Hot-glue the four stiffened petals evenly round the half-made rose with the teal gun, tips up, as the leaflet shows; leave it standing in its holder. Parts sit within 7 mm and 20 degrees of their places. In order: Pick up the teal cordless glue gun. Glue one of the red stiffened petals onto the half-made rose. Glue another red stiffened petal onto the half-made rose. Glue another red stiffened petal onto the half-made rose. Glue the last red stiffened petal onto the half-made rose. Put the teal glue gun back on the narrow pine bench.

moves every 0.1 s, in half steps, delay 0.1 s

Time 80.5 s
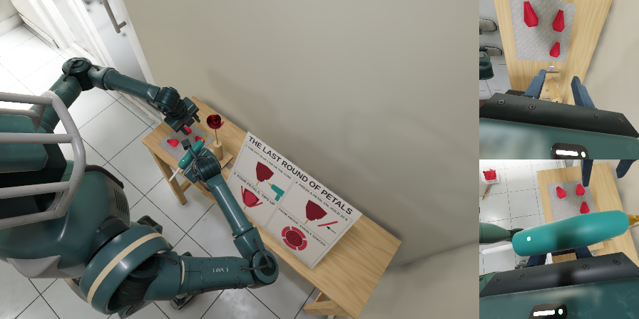C563 R453730366463577551564481575044e509702273 L453730401516597519570475567050e373673414

L510604517486504515500
L509594515486504513500
L507580512486502513500
L506558508489500512500
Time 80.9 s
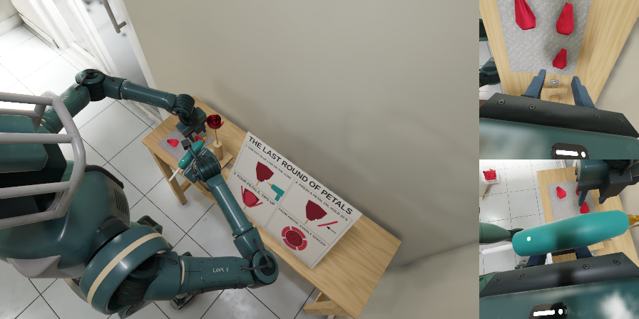C563 R453730366463577551563481575044e509702273 L455752404506600508573491567050e379682410

L503542505492500508500
L501522502497500505500
hold
hold
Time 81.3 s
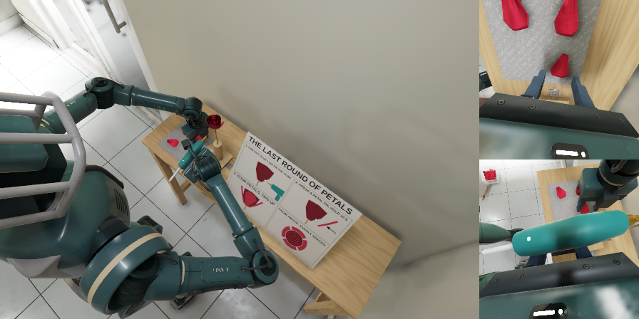C563 R453730366463577551563481575044e509702273 L456761406499600501574500567050e384687407

hold
L500502500500506500497
L498508499500512500496
L498512499500516500500
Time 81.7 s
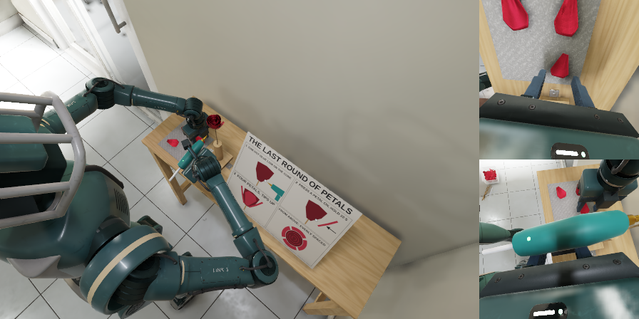C563 R453730366463577551563481575044e509702273 L456761406499600501575500566049e384687407

L498514501500514500497
L499516502500510500500
L498518499
L501512498
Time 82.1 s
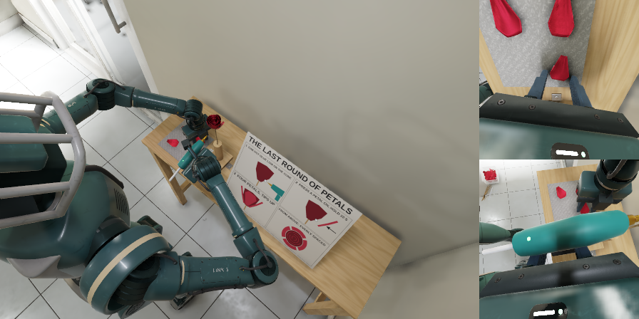C563 R453730366463577551563481575044e509702273 L455764406498600501581500559043e384688407

hold
L500500500
L498500499501500498497
hold
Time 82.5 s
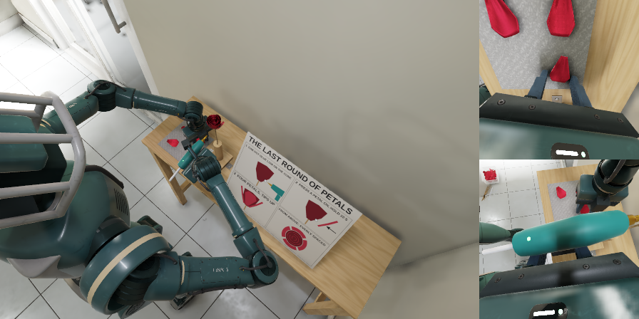C563 R453730366463577551563481575044e509702273 L455766406498600501581500559043e384689406

L500500500500500500497
hold
hold
hold
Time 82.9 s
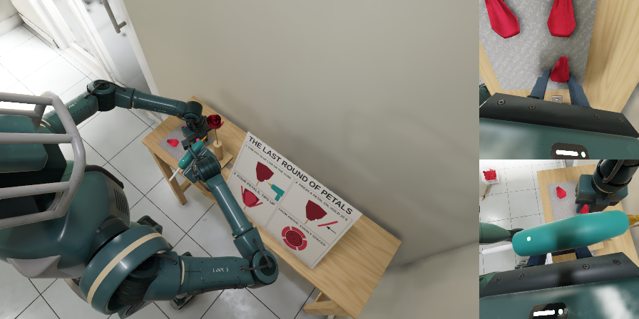C563 R453730366463577551563481575044e509702273 L455766406499600501581500558038e384689406

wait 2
L500500500500500500497
L500500500500500500496
L500500500500500500509
L500500500500500500497
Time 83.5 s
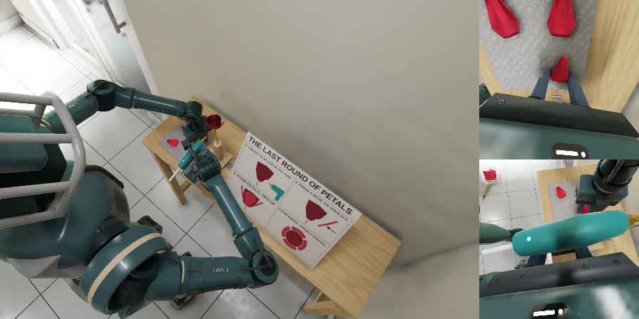C563 R453730366463577551563481575044e509702273 L455766406499600501581500558035e384689406

hold
hold
hold
hold
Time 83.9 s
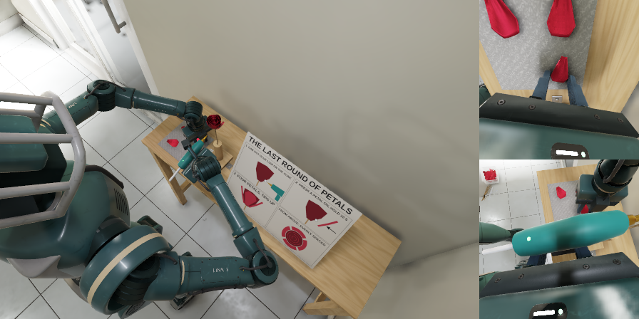C563 R453730366463577551563481575044e509702273 L455766406499600501581500558033e384689406

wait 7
R508492508 L500480500500502500500
R514486516 L498458499503504497500
R513488514 L491442502513516491500
L481438503524528486500
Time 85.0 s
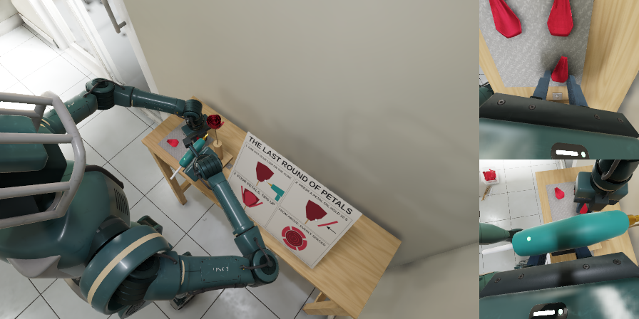C563 R455729368463577551564481575044e509701274 L455762406500600502582499557033e383687408

L477434502532540481500
L475430500536544480500e439454527
L476426496535550486500e449450522
L481420487531552494500e461448517
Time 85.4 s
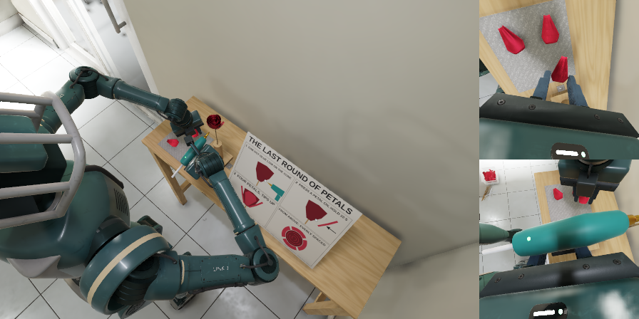C563 R455729369463577551563481575044e509701274 L451748406515597521592478533033e372679413

L486412476526556503500
L492408467520556511500
L499406456509556519500
L507408450502556525500
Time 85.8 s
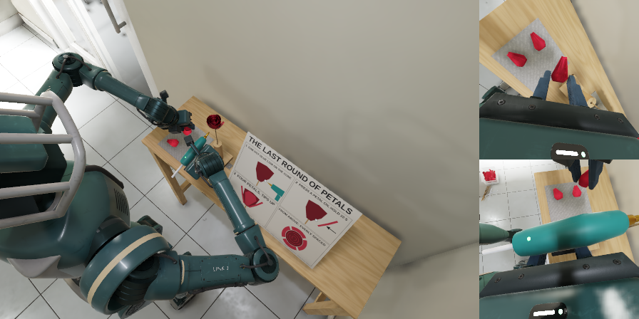C563 R455729369463577551563481575044e509701274 L448730402526591531596476490033e366668416

L513412441492554529500
L518416439488550532500
L517424442484544529500
L517438451483538525500
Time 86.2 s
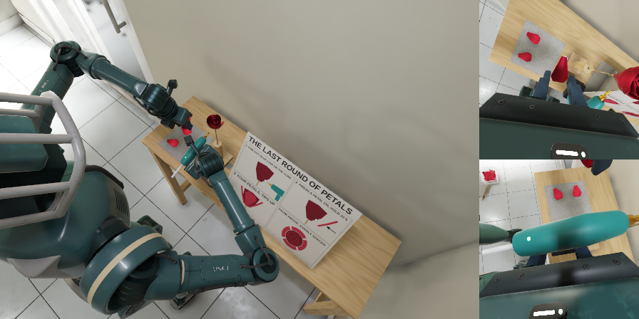C563 R455729369463577551563481575044e509701274 L450712390518597519588493454033e373656415

L512454462487528519500e539474485
L509468473491518512500e526476488
L505484487495510505500e514488493
hold
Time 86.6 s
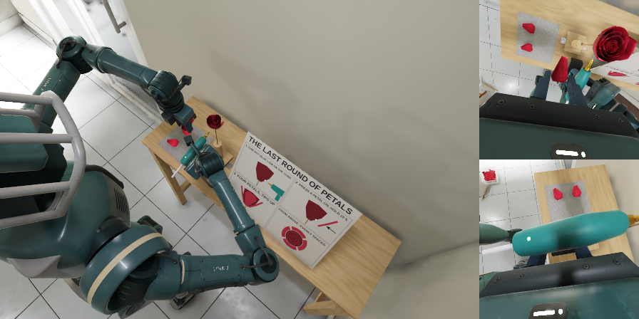C563 R455729369463577551563481575044e509701274 L452701382506600507577500436033e382650412

hold
hold
R506496500500494500500
R513494499500490500500
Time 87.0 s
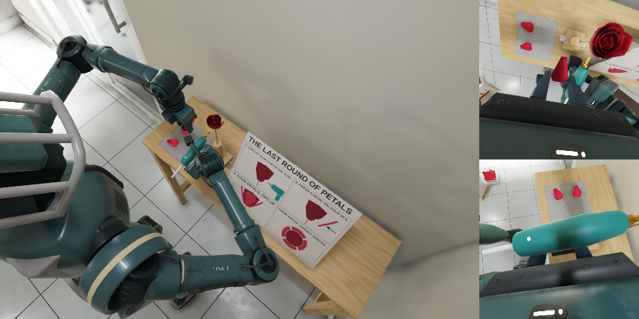C563 R455729369463577551563481575044e509701274 L453701382506600506576500435033e382650412

R515492500500488500500
R513494499500490500500
hold
R502498501500498500500
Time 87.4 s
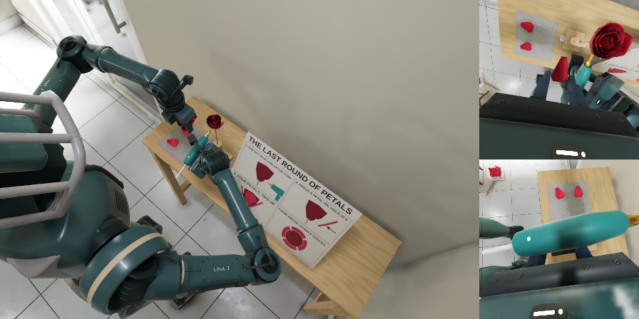C563 R458728369459577548558481579044e510699274 L453701382506600506576499435033e382650412

R500498500
hold
R500498500500500500508
hold
R500498500500500500508
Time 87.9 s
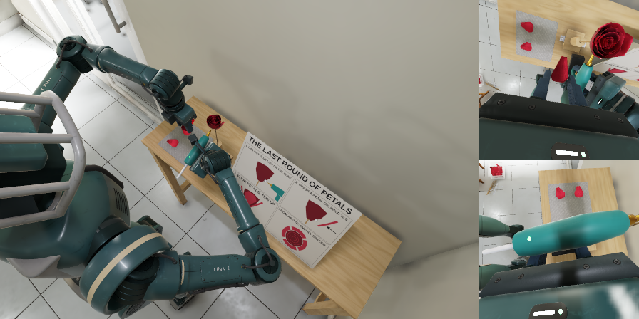C563 R458728369459578548557481580043e511699274 L453701382506600506576499435033e382650412

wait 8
R499498498
hold
R501496498
R500496500
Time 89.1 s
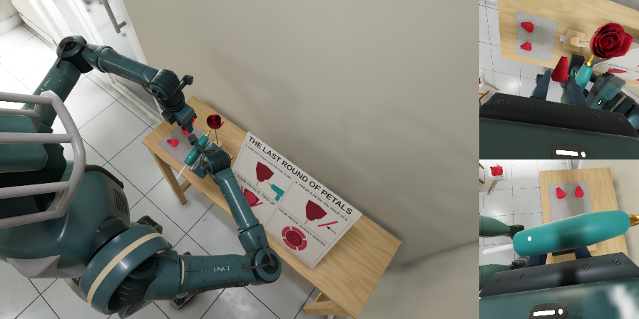C563 R458727368459578548557481580043e511699274 L453701382506600506576499435033e382650412

R500496500
R498496499
R499496498
hold
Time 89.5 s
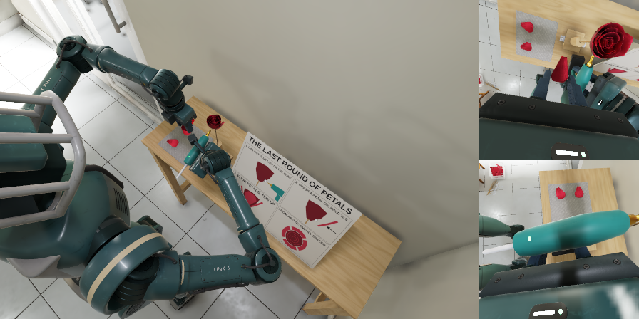C563 R458727368459578548557481580043e511699274 L453701382506600506576499435033e382650412

hold
R500498500
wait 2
R500498500500500500509
R498496499
R499496498500500500509
R499496498
